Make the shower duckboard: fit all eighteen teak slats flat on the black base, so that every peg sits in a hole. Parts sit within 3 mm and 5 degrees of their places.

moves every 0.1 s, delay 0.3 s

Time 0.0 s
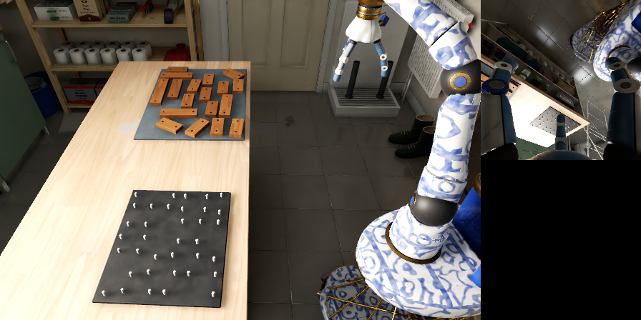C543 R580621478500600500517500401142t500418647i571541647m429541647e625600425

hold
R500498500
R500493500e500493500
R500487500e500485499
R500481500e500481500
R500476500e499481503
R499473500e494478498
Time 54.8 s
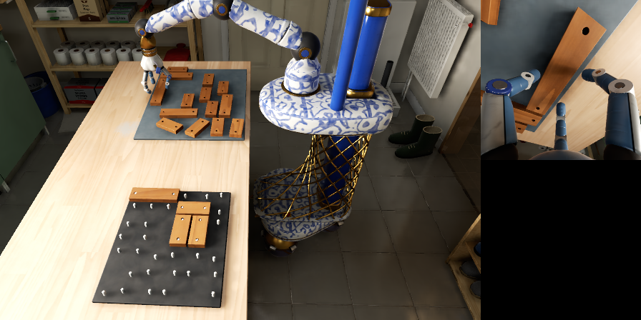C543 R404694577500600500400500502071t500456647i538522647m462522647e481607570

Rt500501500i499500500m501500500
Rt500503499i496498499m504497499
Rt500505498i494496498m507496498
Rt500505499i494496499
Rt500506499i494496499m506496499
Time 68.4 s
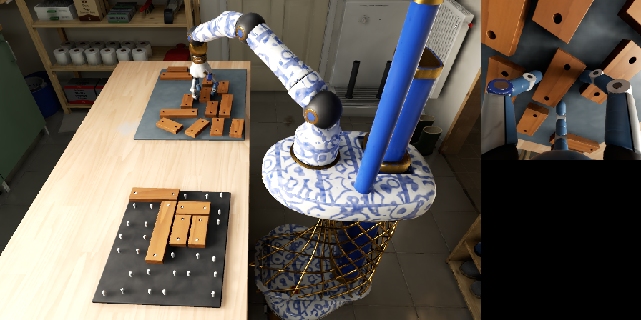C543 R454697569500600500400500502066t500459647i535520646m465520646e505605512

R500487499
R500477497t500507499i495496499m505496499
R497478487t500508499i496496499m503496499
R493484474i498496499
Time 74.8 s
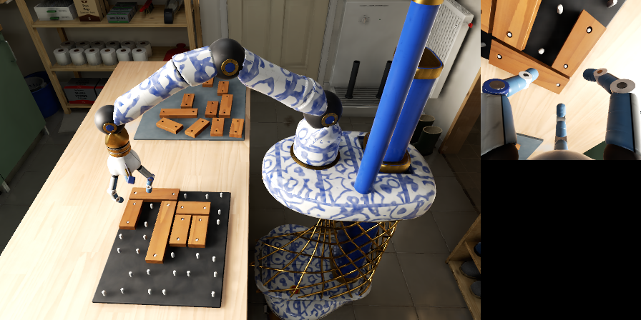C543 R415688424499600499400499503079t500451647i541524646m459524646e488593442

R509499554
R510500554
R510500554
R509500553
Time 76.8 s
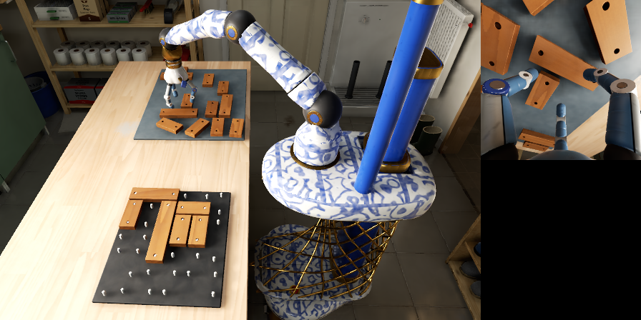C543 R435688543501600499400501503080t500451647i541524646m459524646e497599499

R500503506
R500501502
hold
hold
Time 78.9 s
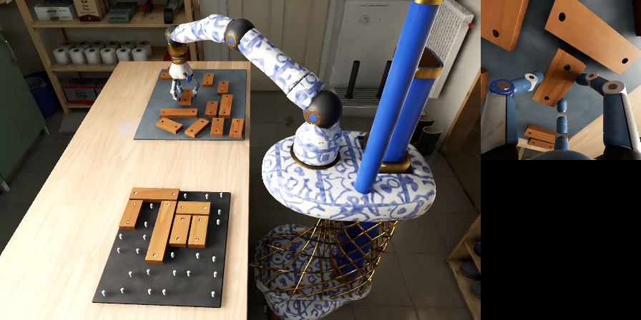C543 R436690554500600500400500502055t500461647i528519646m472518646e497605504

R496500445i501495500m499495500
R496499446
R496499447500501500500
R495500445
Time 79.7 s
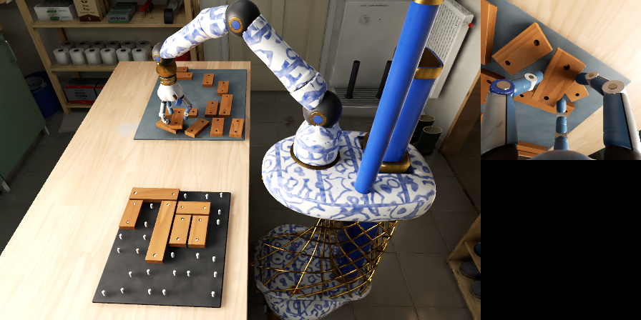C543 R433688509500600501400500503056t500460647i529518646m471518646e498585481

R496500446t500506499i501497500
R495499447i502497500m498497500
R495499447
R496500446t500505499
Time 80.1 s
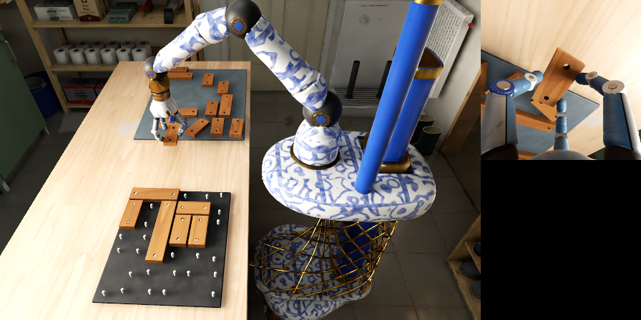C543 R431688485500600501400500503056t500460647i529518646m471518646e498581469

R496500446
R495500445t500506498
R495499445t500507498i500496499m500496499
R496499446t500508498i500495499m500495499
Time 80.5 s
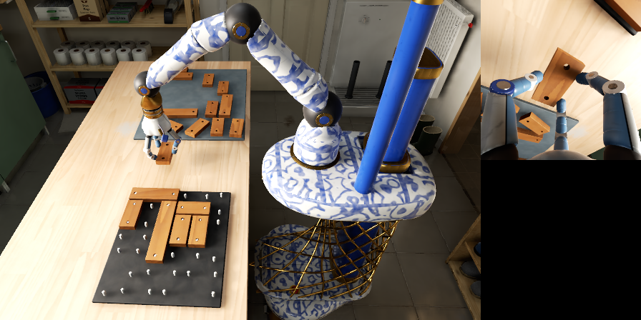C543 R429688461500600500400500503057t500460647i530518647m470518647e498581459

R496500446i499495499m501495499
R496500447
R496500447
R496503453
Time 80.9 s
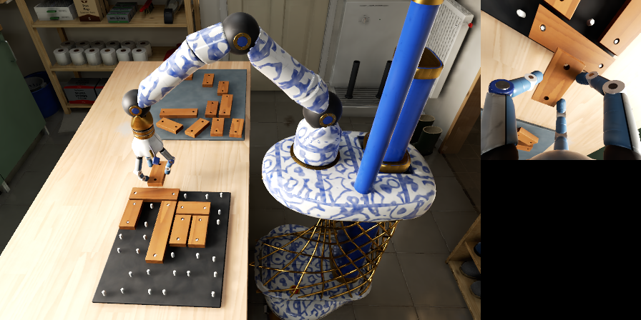C543 R428688439500600500400500503057t500460647i530518646m470518646e496583448

R497506462499501500500
R498506475
R499505485
R500503493
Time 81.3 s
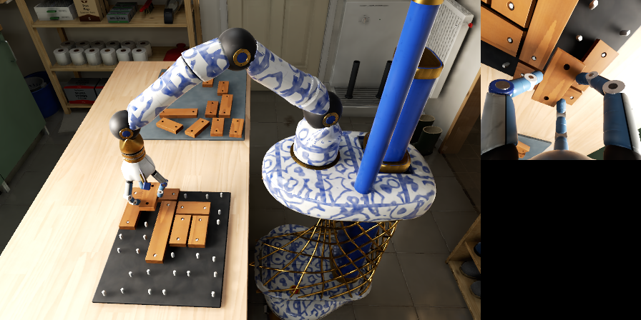C543 R426688414500600501400500503057t500460647i530518646m471518646e494588437

hold
hold
hold
R500503500
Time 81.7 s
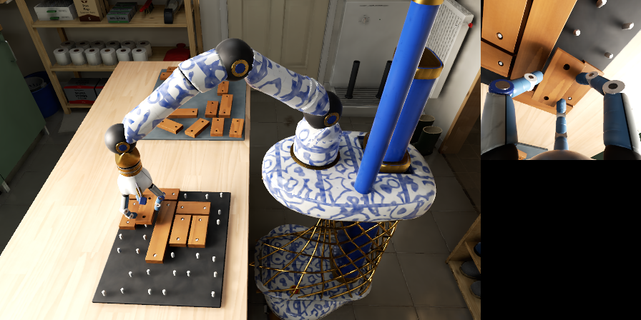C543 R425691406500600500400500504057t500460647i530518646m471518646e492591433

R500506500
R500507500
R500506500
R500504500
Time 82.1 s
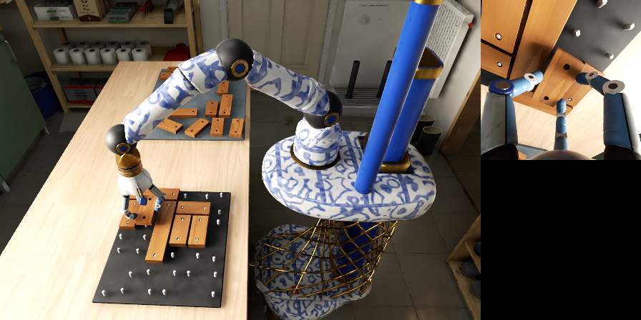C543 R425692406500600500400500504057t500460647i530518646m471518646e492591433

R500503500
hold
hold
hold
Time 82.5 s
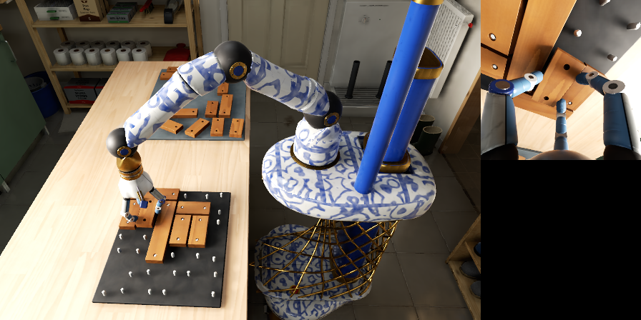C543 R425694406500600500400500504057t500460647i530518646m471518646e492592433

R500500500t500504500i500497500m500497500
R500501500t500499500i499500500m500499500
Ri501501500m499501500
Rt500499500i502501500m498501500
Rt500498500i503501500m497501500
R500499501t500497500i504501500m496501500
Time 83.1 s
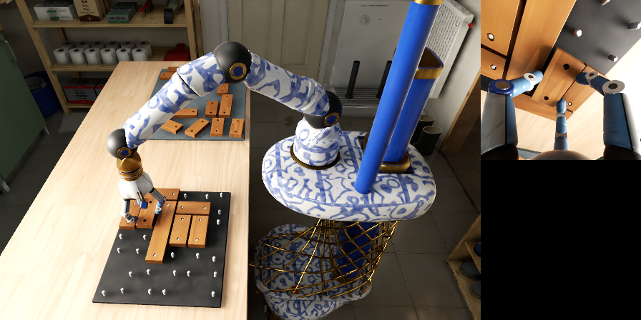C543 R425695406500600500400500504057t500459647i530518646m471518646e491593433

R500492501t500491500i512506500m488506500
R500485503500499500500t500494500i510505500
R501484514500494500500t500497499m492504500
R500486529500489500500t500501500
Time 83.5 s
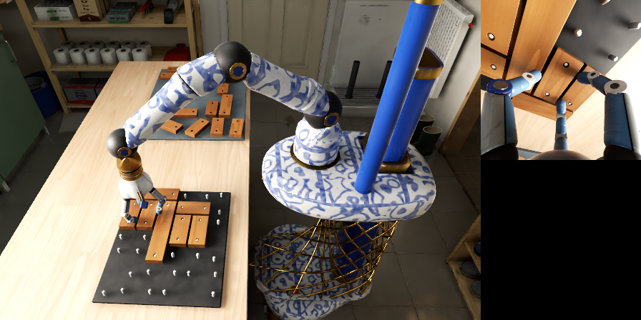C543 R425694406500600500400500504064t500456647i533519646m468519646e491593433

R500492543500487500500t500501500
R500497552500485500500
R500500555500485500500
R500500556501485500500
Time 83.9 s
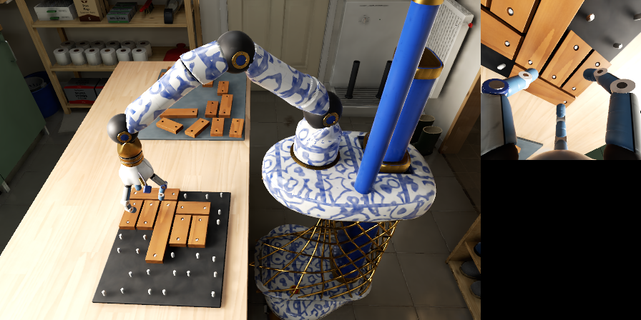C543 R425688415500600499400500493080t500452646i541524646m459524646e493588437

R500499556501485499500
R501500557500484499500
R501500556500485500500
R501500556501485500500
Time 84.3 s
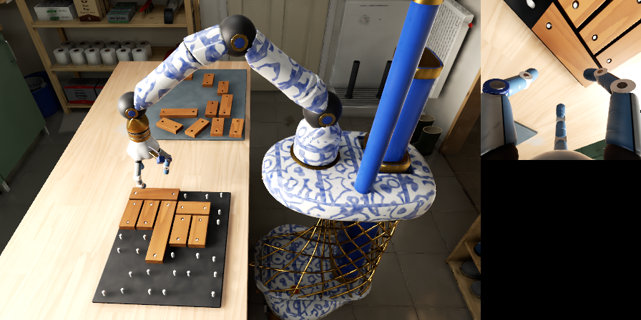C543 R425688439499600500405499470080t500452647i542524646m458524646e495584450

R500500556501484500500
R500500556500484500500
R500500555500485500500
R500500556501485500500
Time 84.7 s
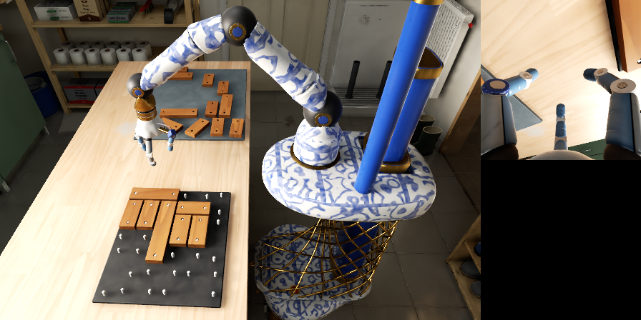C543 R425688464500600500415500448080t500452647i542524646m458524646e495583463

R500500556501485500500
R501500555500485500500
R501503548500486500500
R501506539501487500500
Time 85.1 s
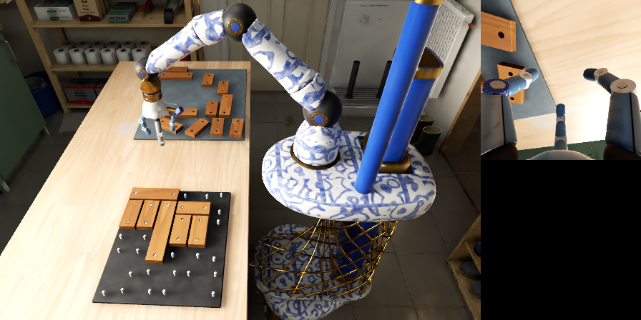C543 R425688489500600500430500429080t500452647i542524646m458524646e496586476

R500507527501491500500
R500506515501495500500
R500503506
R500500502
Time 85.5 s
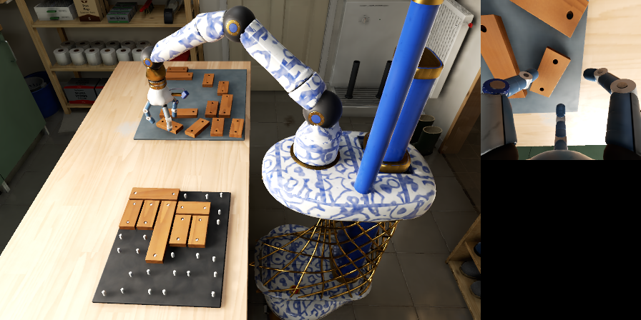C543 R425690509500600499446500416080t500452647i542524646m458524646e496592488

hold
hold
R499505499t500503500i498499500m503499500
R499510499500499500500t500508500i493496500m507496500
R499514499t500501500i499499500m501499500
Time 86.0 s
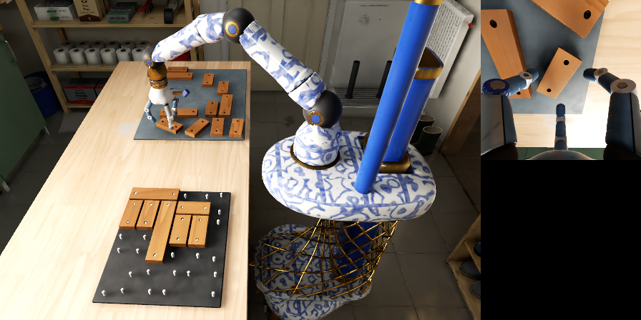C543 R425691512500600500448500414080t500452647i542524646m458524646e495594490

R499514499t500505500i494496500m506497500
R500509500t500502500i498499500m501499500
Rt500505500i496498500m504498500
Rt500505500i496498500m504498500
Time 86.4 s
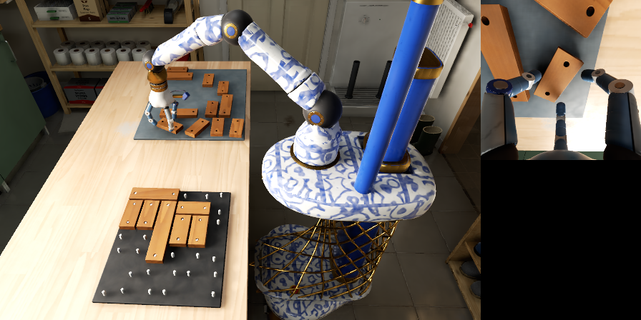C543 R424695511500600500449500414071t500457647i538522646m462522646e494596490

Rt500505500
Rt500502500i498499500m502499500
R500498500t500505499i495496499m505496499
R500488500i495496499
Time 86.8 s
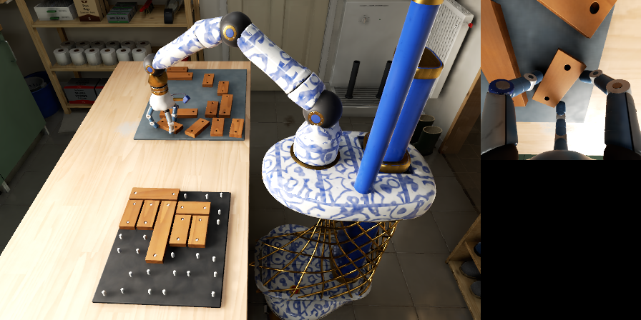C543 R425697511500600500449500414065t500460647i535520646m465520646e493596491

R500477497t500508498i493495498m506495498
R502477486500499500500m505496499
R503484473500497500500i496496499
R505491461500496500500i498495500m503495500
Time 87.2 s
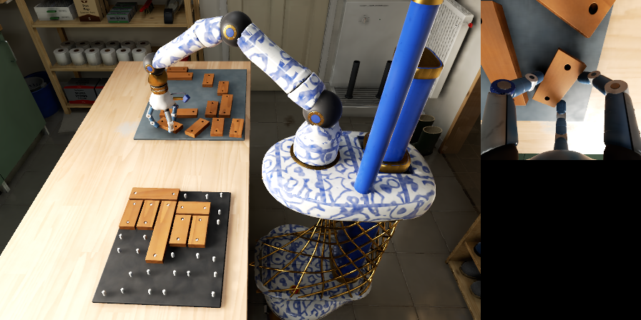C543 R424695511500600500449500414060t500461647i532519646m468519646e494596490

R506497453500495500500i499495500
R507499448499495500500
R507499448499496500500i500495499m500495499
R506499449500496499500t500506499i500496500
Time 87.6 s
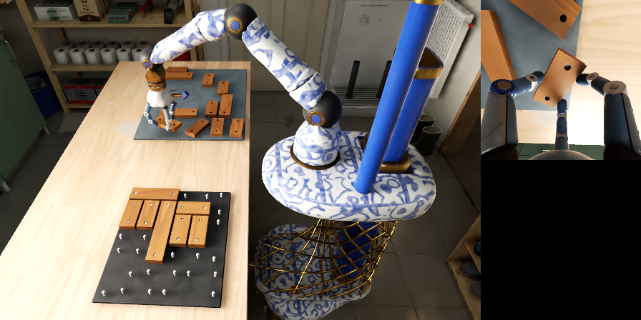C543 R425688503500600500452500413056t500461647i529519645m471519646e497588485

R506500449500495499500t500505499i501497500m498496500
R506500448499495500500i502497500
R507500448499495500500t500506499i501496500m499496500
R506499449500495500500m500495499
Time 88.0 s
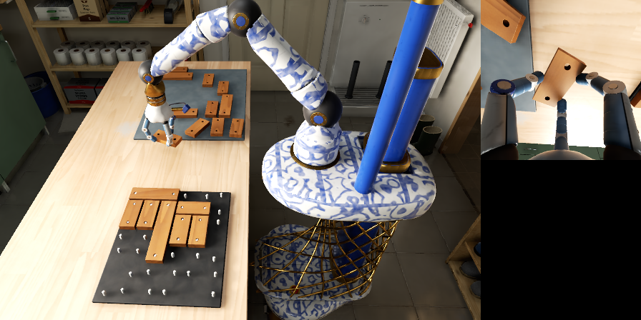C543 R429688478500600500458500409056t500461647i529518646m471519646e499583475

R507499449500495499500t500508498i499495499m501494499
R507499449500495499500
R506500449499496500500m500495499
R506500449499496500500i500495499
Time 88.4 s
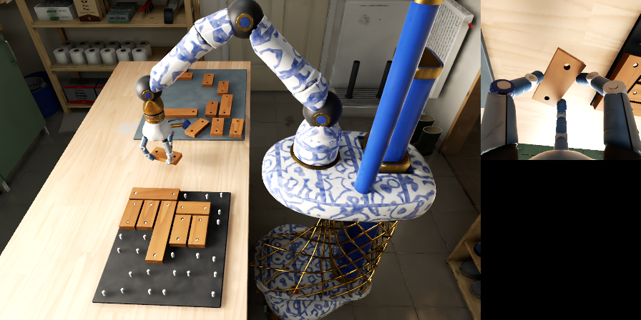C543 R432688455499600500465500406057t500461647i529519646m470519646e499580465

R507500448500495500500
R507500448500495500500
R506500449499495500500
R506499449499495500500
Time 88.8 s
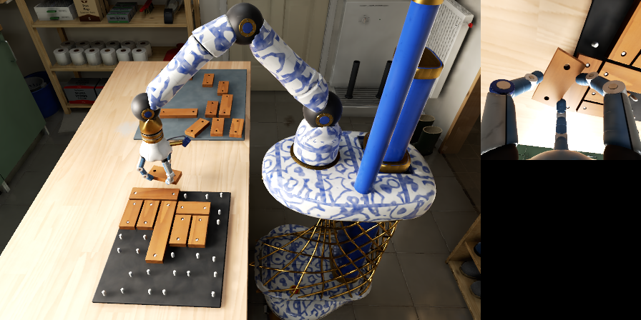C543 R435688432500600500472500404056t500461647i529518646m471518646e499580456

R507499449499496500500
R507500449500496500500
R507500448500495500500
R506500448499495501500
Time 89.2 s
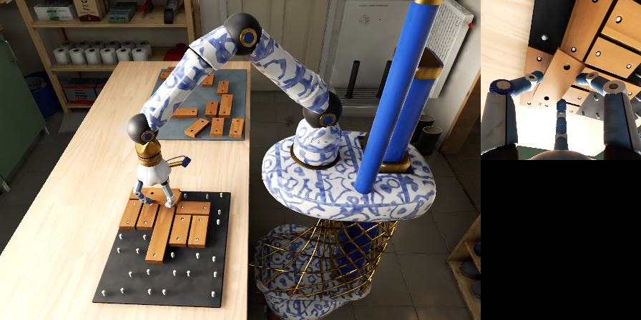C543 R438688409500600500479500402056t500461647i529518646m471518646e497582445

R506499449499495501500
R507499449499495500500
R507501450500496500500
R506504456500496501500
